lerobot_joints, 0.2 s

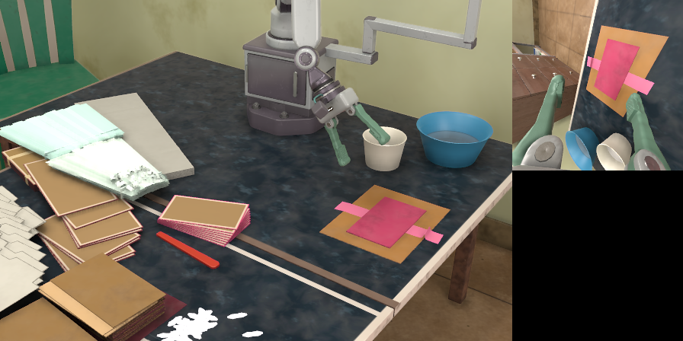R joints -33 47 111 -77 -31 -58, 354 359 664, 8 65 -75, -8 -75 -66, 100. Camera 1573 822 1333, -75 -44 -49, -50 86 -1
{"j1.pos": -32.8, "j2.pos": 47.5, "j3.pos": 111.1, "j4.pos": -76.6, "j5.pos": -31.3, "j6.pos": -58.4, "grip.pos": 100}

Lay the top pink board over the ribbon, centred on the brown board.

{"done": true}
